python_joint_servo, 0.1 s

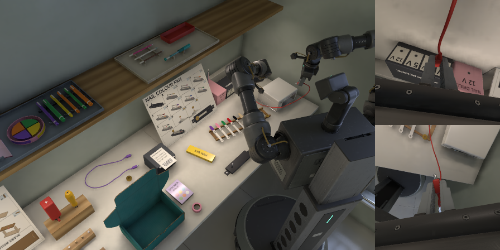R joints 150 15 -111 116 -60 42 -43, 415 -98 1048, 13 1 -99, 83 -55 11, 11. L joints 114 2 -127 86 -60 -1 -154, 656 107 823, 45 14 -88, -52 85 -13, 11. Torso joints 559. Base. Camera -581 757 2030, 65 -17 -74, -25 -97 0
right.servo_j([2.613, 0.261, -1.942, 2.023, -1.052, 0.734, -0.759])
right.gripper.move(0.011)
left.servo_j([1.993, 0.033, -2.223, 1.503, -1.055, -0.019, -2.682])
left.gripper.move(0.011)
torso.move(0.559)
base.move(0.000, 0.000, 0.000)

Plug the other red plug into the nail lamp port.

right.servo_j([2.602, 0.254, -1.948, 2.112, -1.031, 0.608, -0.615])
right.gripper.move(0.000)
left.servo_j([1.934, 0.021, -2.254, 1.436, -1.008, -0.047, -2.735])
left.gripper.move(0.000)
